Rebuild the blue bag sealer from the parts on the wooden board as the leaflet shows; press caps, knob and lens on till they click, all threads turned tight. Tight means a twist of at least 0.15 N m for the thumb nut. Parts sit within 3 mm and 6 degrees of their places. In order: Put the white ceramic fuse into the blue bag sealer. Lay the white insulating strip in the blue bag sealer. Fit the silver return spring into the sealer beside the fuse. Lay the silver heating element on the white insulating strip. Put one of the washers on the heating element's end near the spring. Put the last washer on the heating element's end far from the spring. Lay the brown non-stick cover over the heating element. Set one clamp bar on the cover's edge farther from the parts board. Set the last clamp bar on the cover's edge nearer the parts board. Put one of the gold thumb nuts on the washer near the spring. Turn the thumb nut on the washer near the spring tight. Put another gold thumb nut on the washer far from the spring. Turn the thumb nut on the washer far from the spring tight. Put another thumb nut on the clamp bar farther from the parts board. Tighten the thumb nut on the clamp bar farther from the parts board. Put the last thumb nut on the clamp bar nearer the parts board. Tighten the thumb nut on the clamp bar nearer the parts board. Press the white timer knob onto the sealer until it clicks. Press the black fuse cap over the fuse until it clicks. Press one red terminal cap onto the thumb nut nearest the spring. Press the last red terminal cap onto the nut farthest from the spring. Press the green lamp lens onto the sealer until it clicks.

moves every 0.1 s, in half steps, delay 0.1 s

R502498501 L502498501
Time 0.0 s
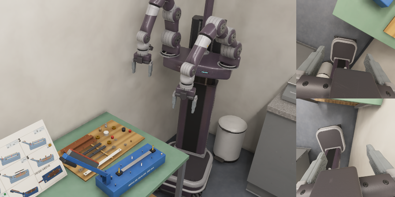C531 R499718674500600501407500537094e524602702 L555730597499600500407500536094e589627638

L517498505
L541498511500500500460
R503498503 L570498518500500500460
L595498523500500500460
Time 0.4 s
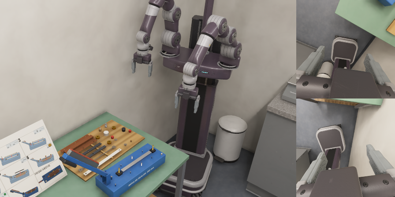C531 R498718674501600501407500537094e524603702 L560730599500600500407500536094e591625639

L607498526
L613498527
L613500527
L613500525501500498460
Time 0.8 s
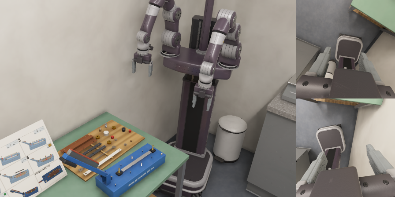C531 R499718674501600501407500537094e524602702 L582730604499600499407499536055e602618641

L613498525501500498461
L611498527
L611498527
L607498526
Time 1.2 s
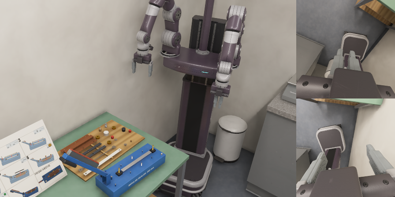C531 R499718674501600501407500537094e524603702 L605730609499600499407499536015e615613643

L591500522
L568500516
L541498511
hold
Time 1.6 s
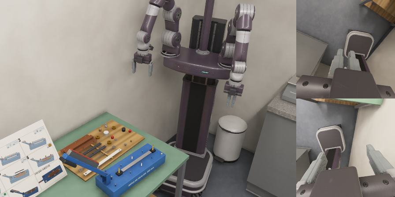C531 R499718674500600501407500537094e524603702 L622730613499600499407499536015e625610644

hold
hold
hold
L502500501
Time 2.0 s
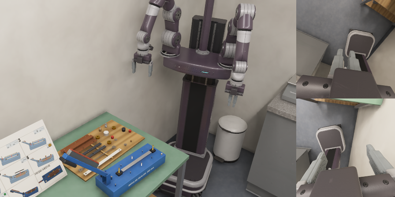C531 R499718674500600501407500537094e524603702 L623730613500600500407500536015e626610645

B500500499
B500502494
B501505485
B502509474
